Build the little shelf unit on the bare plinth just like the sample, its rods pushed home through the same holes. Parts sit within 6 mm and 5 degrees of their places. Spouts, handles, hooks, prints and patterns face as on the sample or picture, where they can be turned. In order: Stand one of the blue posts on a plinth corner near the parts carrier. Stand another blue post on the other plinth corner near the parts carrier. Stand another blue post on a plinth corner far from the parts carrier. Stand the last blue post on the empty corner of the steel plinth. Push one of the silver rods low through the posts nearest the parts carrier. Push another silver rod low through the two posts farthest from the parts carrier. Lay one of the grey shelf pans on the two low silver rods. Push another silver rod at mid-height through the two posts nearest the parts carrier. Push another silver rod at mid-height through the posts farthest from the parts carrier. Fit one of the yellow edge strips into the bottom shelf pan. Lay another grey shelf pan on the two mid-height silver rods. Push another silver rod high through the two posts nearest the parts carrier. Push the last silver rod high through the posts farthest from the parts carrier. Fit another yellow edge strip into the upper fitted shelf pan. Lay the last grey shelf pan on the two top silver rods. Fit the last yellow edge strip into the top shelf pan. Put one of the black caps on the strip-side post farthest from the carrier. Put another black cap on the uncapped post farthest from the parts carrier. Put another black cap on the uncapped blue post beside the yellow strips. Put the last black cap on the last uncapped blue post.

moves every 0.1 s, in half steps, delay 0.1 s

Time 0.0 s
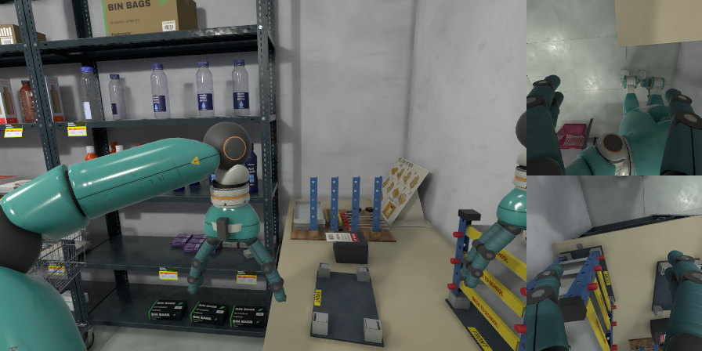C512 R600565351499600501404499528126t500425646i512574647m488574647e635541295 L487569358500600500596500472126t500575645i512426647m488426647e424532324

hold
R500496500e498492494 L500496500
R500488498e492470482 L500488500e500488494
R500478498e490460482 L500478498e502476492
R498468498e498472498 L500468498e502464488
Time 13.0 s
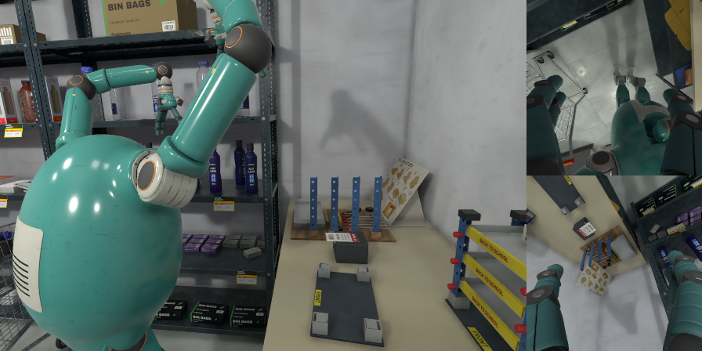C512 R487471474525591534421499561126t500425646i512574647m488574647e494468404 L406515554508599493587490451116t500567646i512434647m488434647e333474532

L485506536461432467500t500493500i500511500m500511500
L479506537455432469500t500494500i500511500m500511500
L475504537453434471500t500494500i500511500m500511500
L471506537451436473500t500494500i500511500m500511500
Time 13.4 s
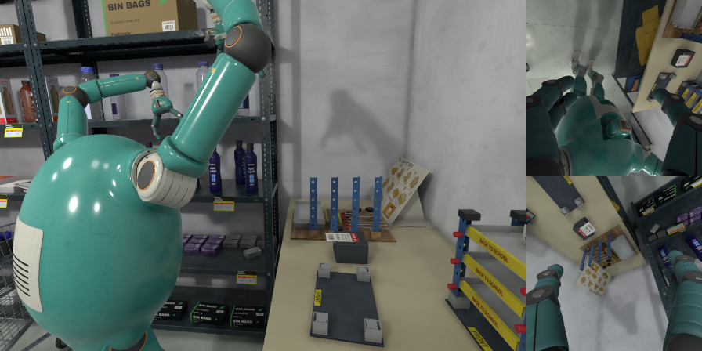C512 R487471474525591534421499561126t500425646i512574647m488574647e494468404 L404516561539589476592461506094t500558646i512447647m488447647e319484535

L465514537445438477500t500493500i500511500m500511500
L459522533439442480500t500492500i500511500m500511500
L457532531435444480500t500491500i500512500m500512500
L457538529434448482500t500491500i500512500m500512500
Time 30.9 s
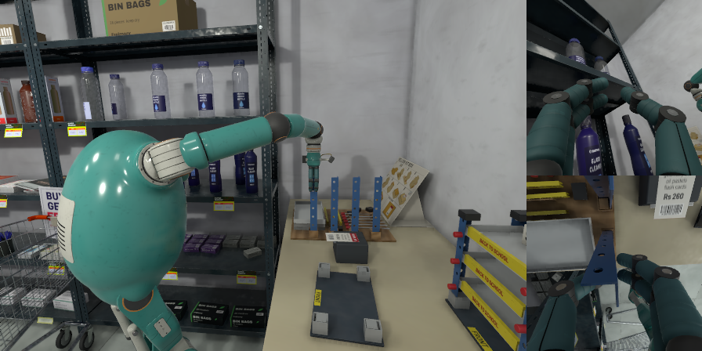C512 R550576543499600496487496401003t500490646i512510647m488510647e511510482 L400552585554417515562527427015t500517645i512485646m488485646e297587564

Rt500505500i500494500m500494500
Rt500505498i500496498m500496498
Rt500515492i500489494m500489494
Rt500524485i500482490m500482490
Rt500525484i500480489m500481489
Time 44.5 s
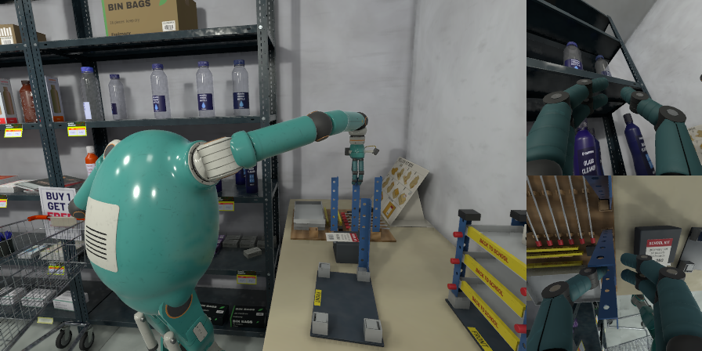C512 R592571537499600496488496401016t500483645i512516647m488516646e544512482 L411552574551417524574527439015t500517645i512485646m488485646e313587536

R500536500
R500522500
hold
hold
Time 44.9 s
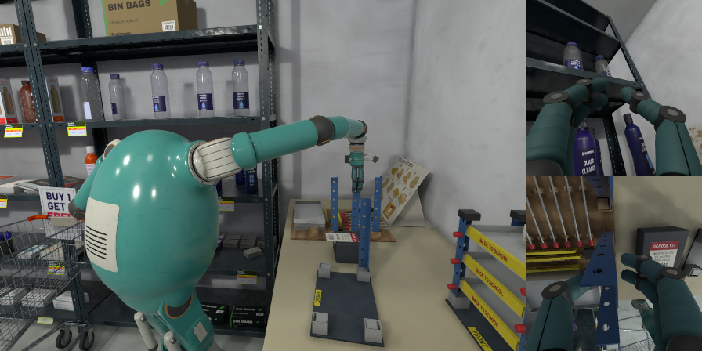C512 R592576537499600496488496401016t500483645i512516647m488516646e545514481 L411552574551417524574527439015t500517645i512485646m488485646e313587536

hold
Rt500504500i500495500m500495500
hold
Ri500495500
Rt500504500i500495500m500495500
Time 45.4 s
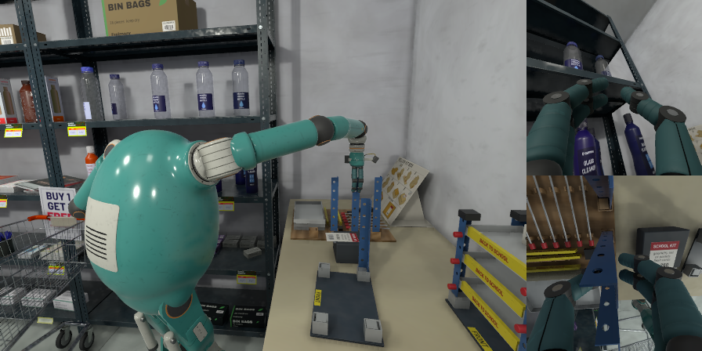C512 R592576537499600496488496401008t500486645i512512647m488512647e545514481 L411552574551417524574527439015t500517645i512485646m488485646e313587536

Rt500504500i500495500m500495500
Ri500495500m500495500
Rt500504501i500495500m500495500
Rt500504501
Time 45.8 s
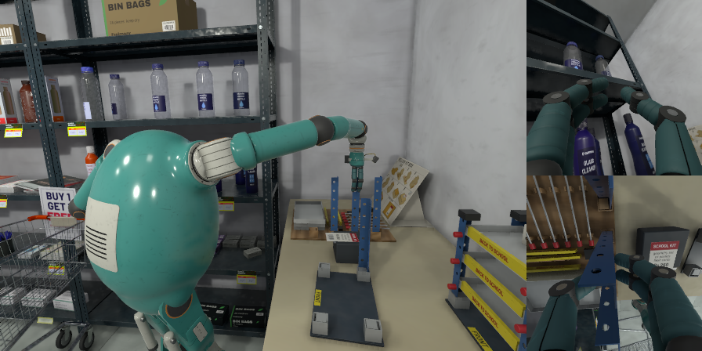C512 R592576537499600496488496401000t500490645i512507647m488507647e545514481 L411552574551417524574527439015t500517645i512485646m488485646e313587536

Rt500504498i500496498m500496498
Rt500514492i500488494m500489494
Rt500522485i500481489m500482489
Rt500524484i500480489m500481489
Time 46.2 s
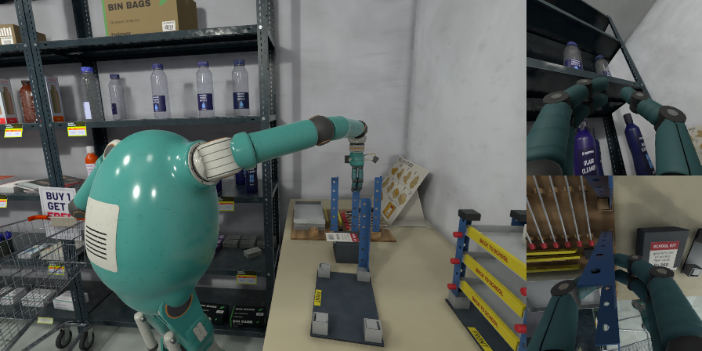C512 R592576537499600496488496401000t500492645i512506646m488505646e545514481 L411552574551417524574527439015t500517645i512485646m488485646e313587536

Rt500524485i500480489m500480490
Rm500481490
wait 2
R500484500
R500468500
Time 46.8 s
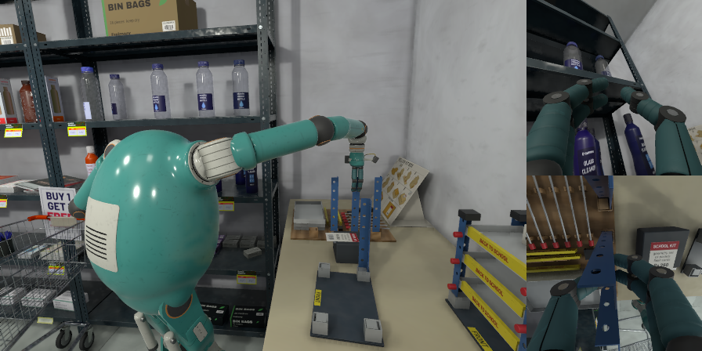C512 R592576537499600496488496401000t500492644i512505646m488505646e545513481 L411552574551417524574527439015t500517645i512485646m488485646e313587536

R500456500
R498454500e492474506
R498456500
R500466500
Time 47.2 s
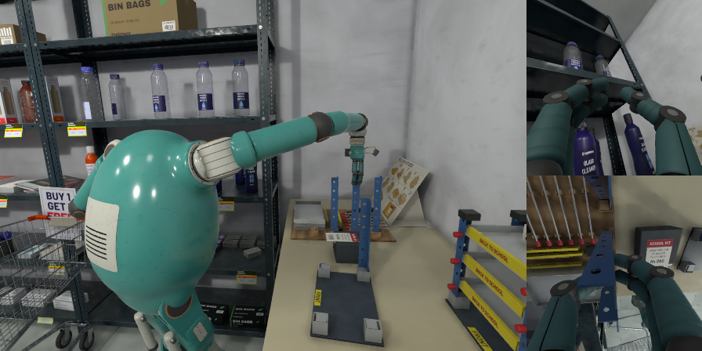C512 R592567537499600496488496401000t500492644i512505646m488505646e543509482 L411552574551417524574527439015t500517645i512485646m488485646e313587536

R500480500
R500494500
hold
hold
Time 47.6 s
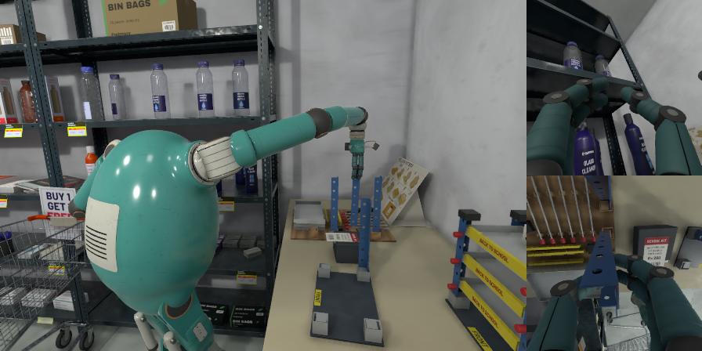C512 R592563537499600496488496401000t500492644i512505646m488505646e543508483 L411552574551417524574527439015t500517645i512485646m488485646e313587536

R498484492500490498500
R494464482500476498500
R491440468500460500500
R487424460498446500500
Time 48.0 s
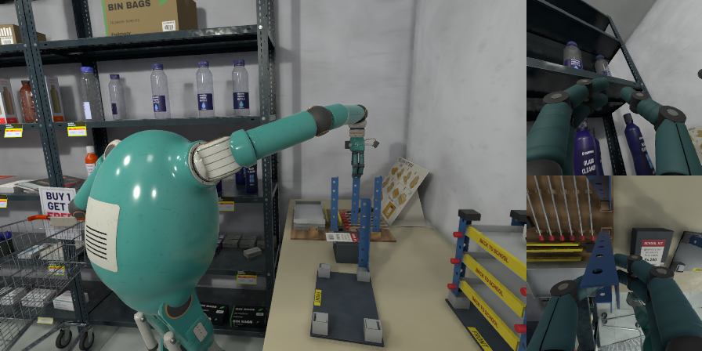C512 R591558534500600496500496400000t500492644i512505646m488505646e543503477 L411552574551417524574527439015t500517645i512485646m488485646e313587536

R487414454498438500500
R485408452500434500500
R485406450500432500500e491456450
R485408450500434500500e489458458
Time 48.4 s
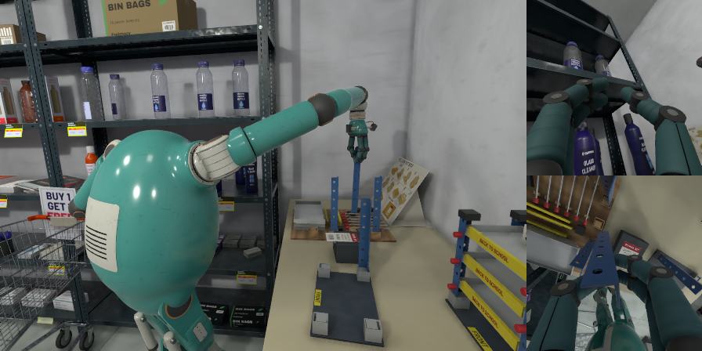C512 R589540524503600496545495411000t500492644i512505646m488505646e543494466 L411552574551417524574527439015t500517645i512485646m488485646e313587536

R485408452498434500500e487464464
R485412452498432500500e487470466
R483414448500430500500
R479422443500426500500
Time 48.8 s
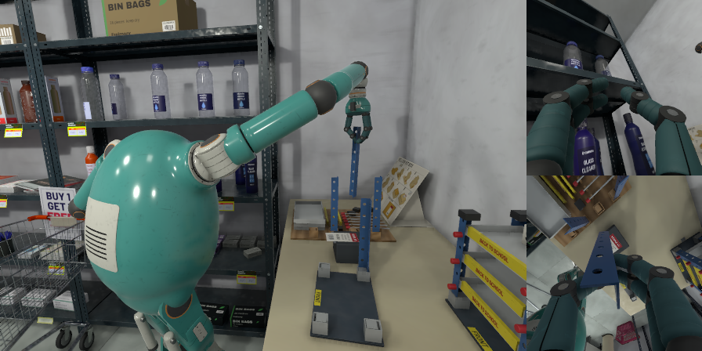C512 R586520513505600497583495444000t500492644i512505646m488505646e540487457 L411552575551417524574527439015t500517645i512485646m488485646e313587536

R466474439500426498500
R454520437500426498500
R448550437500430500500
R446562437500434502500
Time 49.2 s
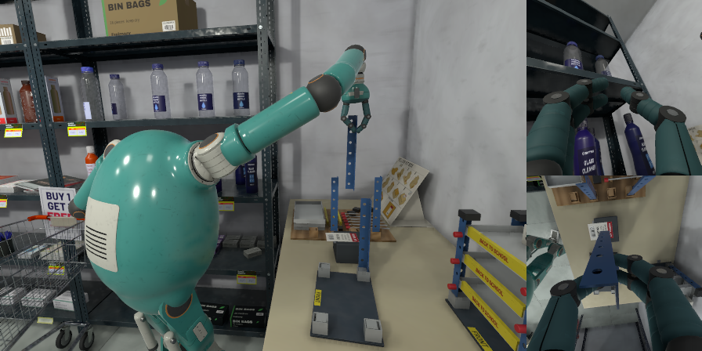C512 R578517500507600500600493496000t500492644i512505646m488505646e541491437 L411552574551417524574527439015t500517645i512485646m488485646e313587536

R444566439500436502500
R444566439500434500500
R444566439500434500500
R444566439502434502500
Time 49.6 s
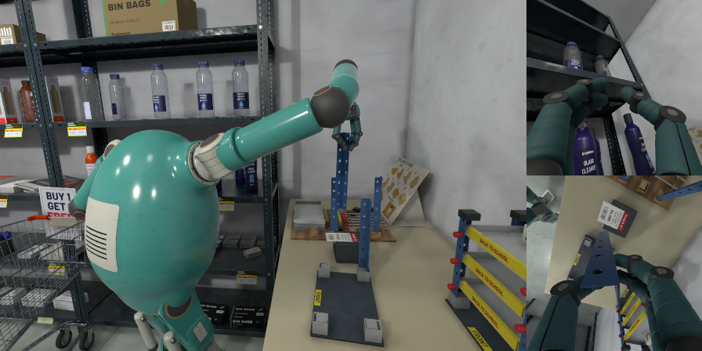C512 R567531486507600503590492544000t500492644i512505646m488505646e537500416 L411552574551417524574527439015t500517645i512485646m488485646e313587536

R444566439502434502500
R446564439500434502500e462550425
R446564439500434500500e458554431
R447566441502436500500e450550433
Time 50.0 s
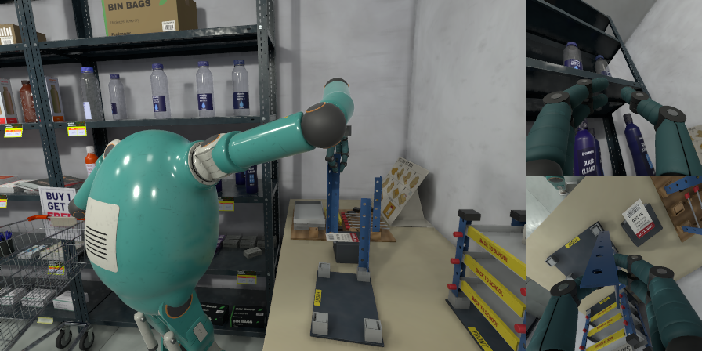C512 R555546473504600507558492581000t500492644i512505646m488505646e529511398 L411552574551417524574527439015t500517645i512485646m488485646e313587536

R457566451500446502500e453540443
R467566465500458502500
R482556482500476502500
R494540496500490500500
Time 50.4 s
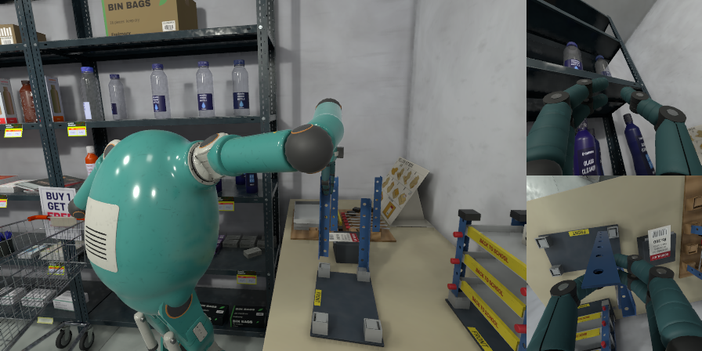C512 R546561463501600508525492596000t500492644i512505646m488505646e520518389 L411552574551417524574527439015t500517645i512485646m488485646e313587536

R500522502
hold
hold
hold
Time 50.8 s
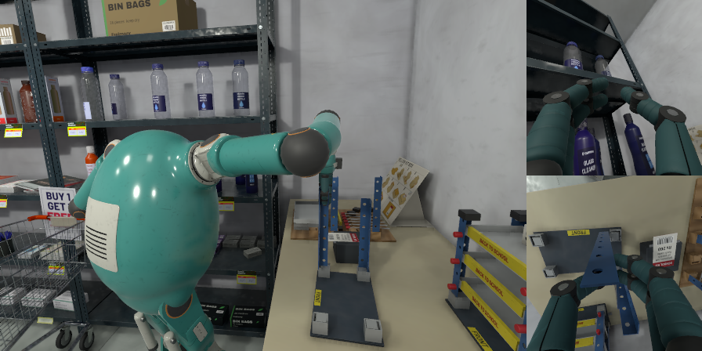C512 R546565463501600508523492597000t500492644i512505646m488505646e520518389 L411552574551417524574527439015t500517645i512485646m488485646e313587536

R504498512
R509500526
R511500536
R513500536
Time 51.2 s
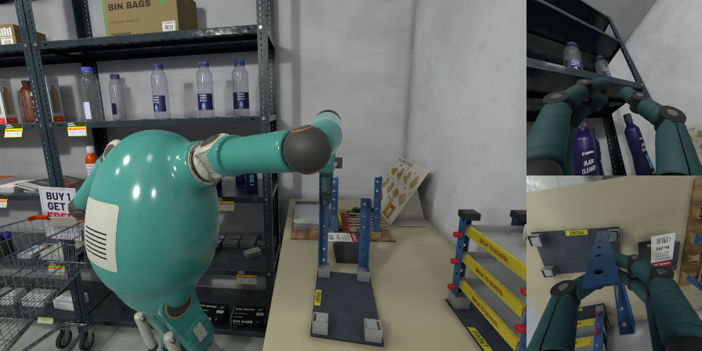C512 R547565467501600508523492597000t500492644i512505646m488505646e524515392 L411552574551417524574527439015t500517645i512485646m488485646e313587536

R511504528502502500500
R504506516
R502506506
R500508502
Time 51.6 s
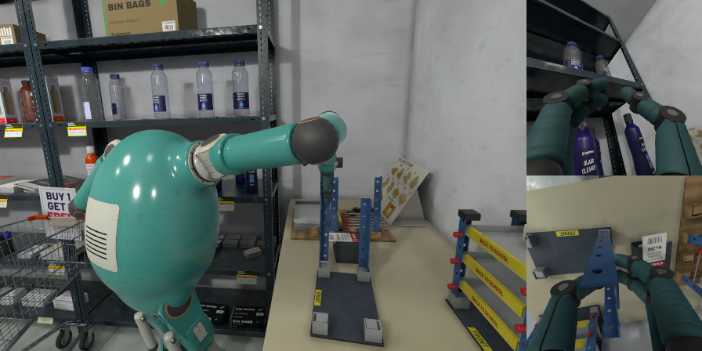C512 R549566472501600509524491597000t500492644i512505646m488505646e526513395 L411552574551417524574527439015t500517645i512485646m488485646e313587536

R500508500
R500510500
R500512500
R500512500
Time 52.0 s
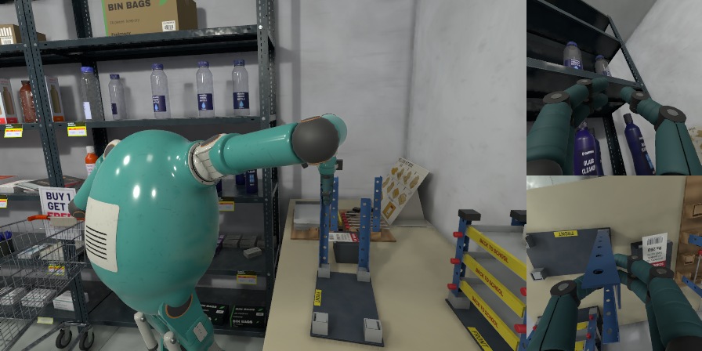C512 R549568472501600509524491597000t500492644i512505646m488505646e526513395 L411552574551417524574527439015t500517645i512485646m488485646e313587536

R500508500
hold
hold
hold
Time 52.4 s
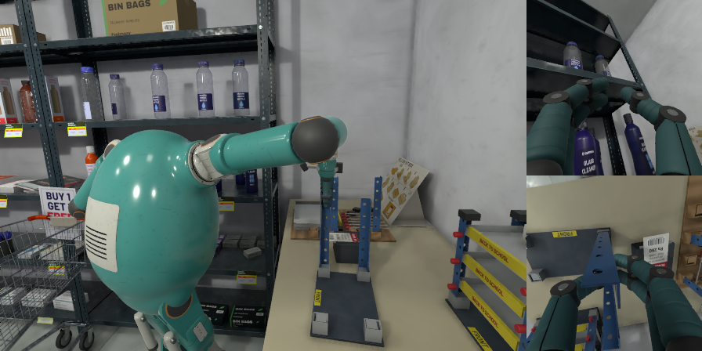C512 R549570472501600509524491597000t500492644i512505646m488505646e526513395 L411552574551417524574527439015t500517645i512485646m488485646e313587536

R498506500
R500516498
R500520498e500508498
R500520500
R500518502
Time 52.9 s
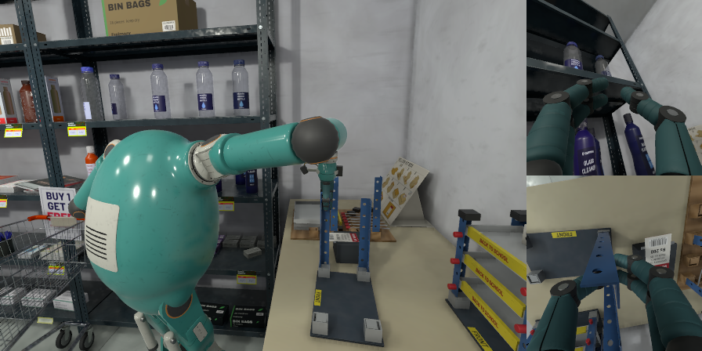C512 R549573472501600509524491597000t500492644i512505646m488505646e526513395 L411552574551417524574527439015t500517645i512485646m488485646e313587536

R500518500
R500510500
hold
hold
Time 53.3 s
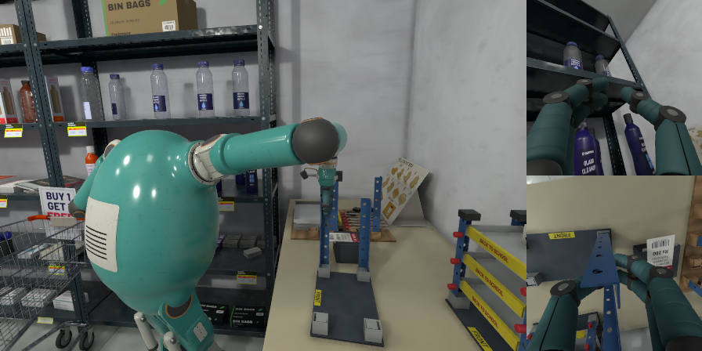C512 R549576472501600509524491597000t500492644i512506646m488506646e526513395 L411552574551417524574527439015t500517645i512485646m488485646e313587536

R500500500t500512494i500489495m500490495
Rt500501500i500499500m500499500
Rt500498500i500501500m500501500
Rt500498500i500503500m500503500
Rt500497499i500504499m500504499
Rt500494500i500509500m500508500
Rt500493500m500508500
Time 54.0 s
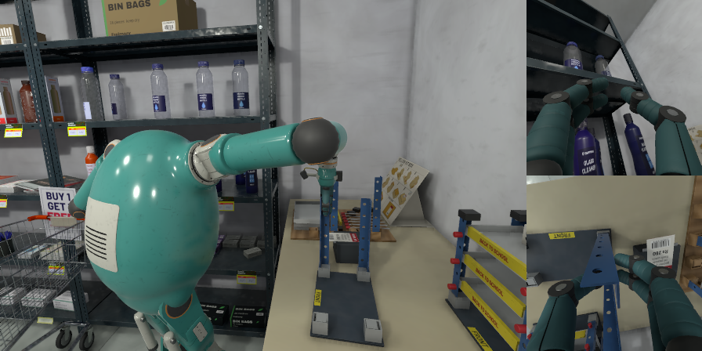C512 R549576472501600509524491597003t500489644i512509646m488509646e527513395 L411552574551417524574527439015t500517645i512485646m488485646e313587536

Rt500496501m500506501
Rt500498501
hold
hold
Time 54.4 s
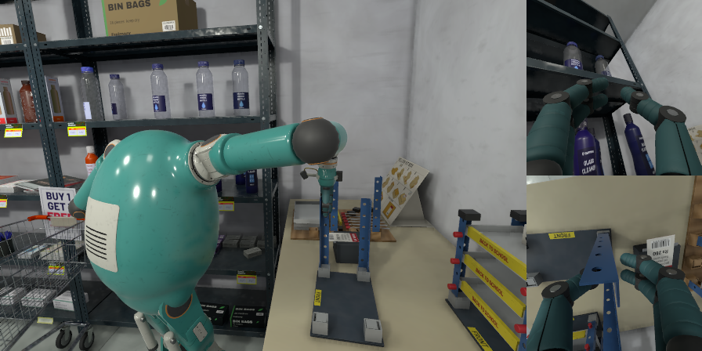C512 R549576472501600509524491597015t500483645i512516647m488515646e526513395 L411552574551417524574527439015t500517645i512485646m488485646e313587536

hold
hold
hold
R500492500
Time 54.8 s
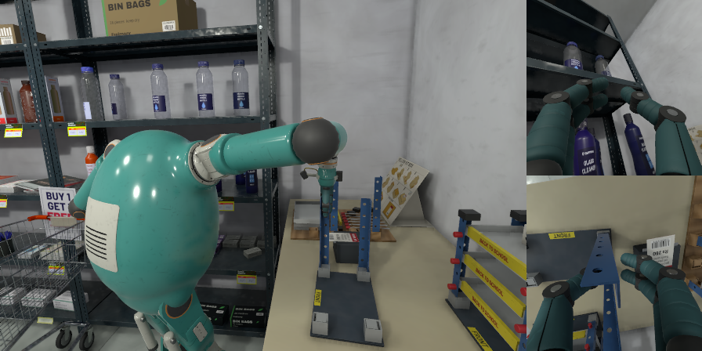C512 R549576472501600509524491597016t500483645i512516647m488516646e526513395 L411552574551417524574527439015t500517645i512485646m488485646e313587536

R500476500
R500458500
R500444500
R498436502
